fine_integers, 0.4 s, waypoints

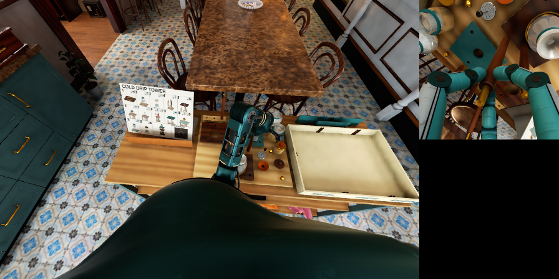R 435 -289 252, 20 -20 -96, -1 98 -20, 14, tips 0 -14 150, 13 8 151, -14 8 151. Base. Head -11 59. Camera 97 -13 824, 51 -10 -85, -19 -98 0
43489,-28922,25195,-407,29283,-2997,1351,0,-1378,15043,1328,767,15081,-1390,803,15121,0,0,0,-1910,10236

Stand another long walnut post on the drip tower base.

34070,-28655,23946,1017,29475,-3245,1966,0,1023,13543,-1851,-1063,12454,1909,-1097,12321,8,0,2,-1910,10236
